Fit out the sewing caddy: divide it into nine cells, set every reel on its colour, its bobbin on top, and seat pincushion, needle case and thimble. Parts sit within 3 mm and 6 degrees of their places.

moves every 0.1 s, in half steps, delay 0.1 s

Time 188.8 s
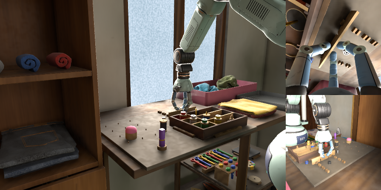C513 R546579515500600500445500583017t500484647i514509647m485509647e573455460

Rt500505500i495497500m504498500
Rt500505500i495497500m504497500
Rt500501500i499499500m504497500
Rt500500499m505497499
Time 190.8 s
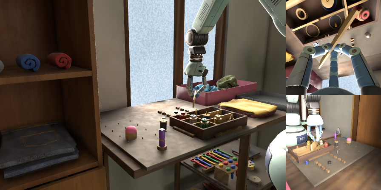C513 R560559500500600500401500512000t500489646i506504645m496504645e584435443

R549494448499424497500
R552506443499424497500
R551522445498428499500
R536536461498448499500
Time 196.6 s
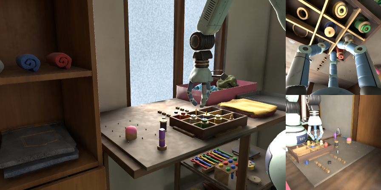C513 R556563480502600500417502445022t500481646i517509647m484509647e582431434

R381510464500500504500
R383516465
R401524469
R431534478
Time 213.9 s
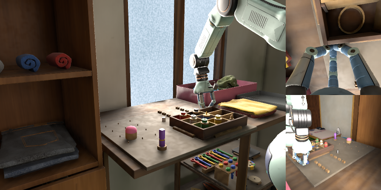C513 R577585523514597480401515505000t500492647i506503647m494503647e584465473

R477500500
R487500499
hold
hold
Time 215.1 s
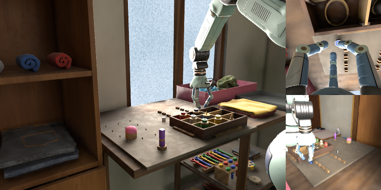C513 R569578523504600494400504506028t500477647i519511647m481511646e583455466

R494498499
hold
R500500500
hold
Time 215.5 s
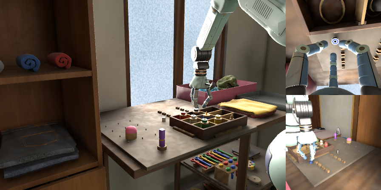C513 R567578522500600500400500506031t500477647i521511647m480512646e583453464

R501502498
R497512493500502500500
R495524490
R496530491
R498528496
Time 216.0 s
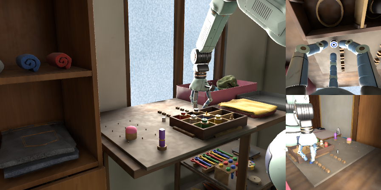C513 R567581521500600500400500507031t500477647i521511647m480512646e583454464

R500520500
R499510502502500501500
R500504500
hold
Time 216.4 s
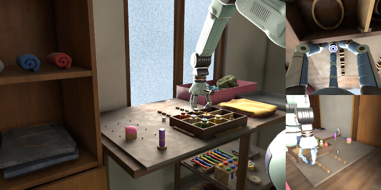C513 R567585521499600500400499507031t500477647i520511647m480512646e582456466

hold
Rt500506500i495497500m504498500
hold
Rt500506499i494497499m504498500
Rt500506500i494497499m504498500
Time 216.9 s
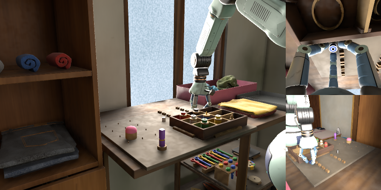C513 R567585520499600500400499507024t500481647i518510647m482510647e582456466

Rt500505500i495497500m504498500
Rt500500501i499500500m502499500
Rt500503498i496497498m504497498
Rt500506496i492495495m508495495
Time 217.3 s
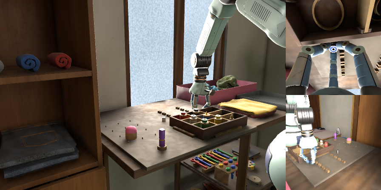C513 R567585520499600500400499507018t500484648i514508648m484509647e582456466

R500498500t500509495i489493493m511494494
R500478500
R500454496500498500500
R501432479500496500500i491494495
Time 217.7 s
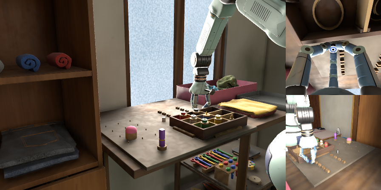C513 R567583520499600500400499507015t500485646i513508646m485508646e582455465

R499418460500494500500
R498426435498492499500
R499444415498492499500
R497464402498490499500
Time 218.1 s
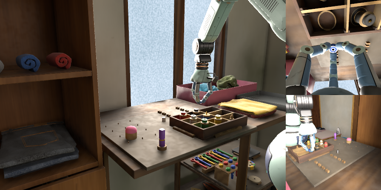C513 R567567512500600500400500503015t500485646i513508646m485509646e585442454

R497480395498490499500
R499494396498492499500
R499506407498494499500
R498522435497494501500
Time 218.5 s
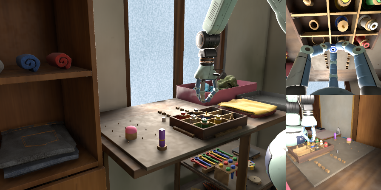C513 R566562490500600501400500496015t500485646i513508646m485509646e586431439

R500530467
R500522488
hold
hold
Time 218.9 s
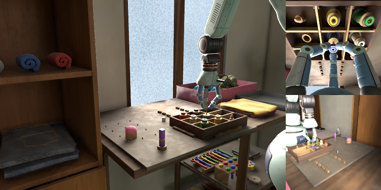C513 R566567480500600500400500493015t500485646i513508646m485509646e585431437

hold
R500502500
R499506497
R499508497
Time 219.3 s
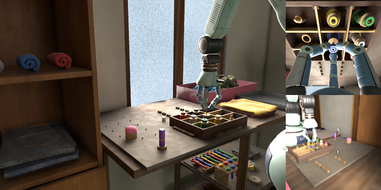C513 R566567480500600500400500493015t500485646i513508646m485509646e585431437

R500510500
R500510500
R500510500
R500510500
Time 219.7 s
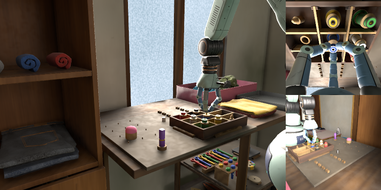C513 R566569480500600500400500493015t500485646i513508646m485509646e584432439

R500510500
R500510500
R500510500
R500508500
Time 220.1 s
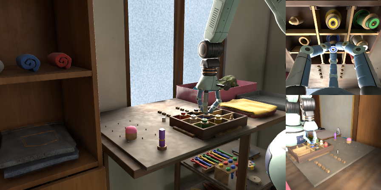C513 R566571480500600499400500493015t500485646i513508646m485509646e583433440

hold
hold
Rt500506497i492496496m507496496
Rt500502499i497498499m503498499
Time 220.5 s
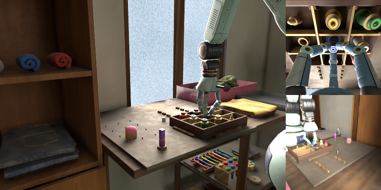C513 R566572480500600500400500493015t500485646i513508646m486509646e583434441

Rt500499500i501500500m499501500
Rt500497500i503501500m497502500
Rt500496500i504502500m496502500
hold
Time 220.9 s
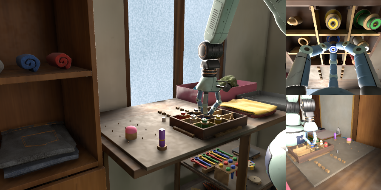C513 R566572480500600500400500493019t500483646i515509646m484510646e583434441

Rt500497500m499500500
Rt500498500i502501500
Rt500498500
Rm499500500
R498494499
R495472497
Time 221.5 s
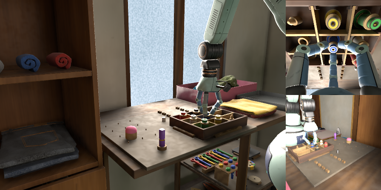C513 R566572480500600499400500493027t500478646i518511646m481510646e583434441

R483452494
R446448481502498501500
R408460466500496500500
R388478461500496500500
